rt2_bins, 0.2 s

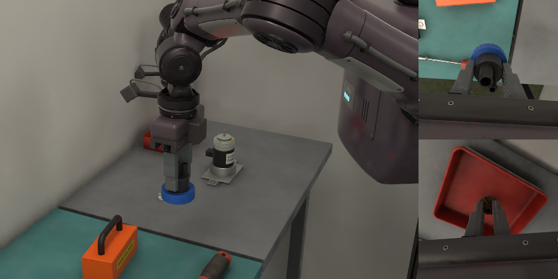R 408 -528 44, -1 1 -100, 0 -100 -1, 12. L 439 -4 175, 0 0 -100, -52 -86 0, 38. Base. Camera 516 926 668, -13 -90 -41, -99 12 3

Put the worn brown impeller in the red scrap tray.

0 128 128 118 128 127 126 172 128 128 128 128 128 128 189 128 128 128
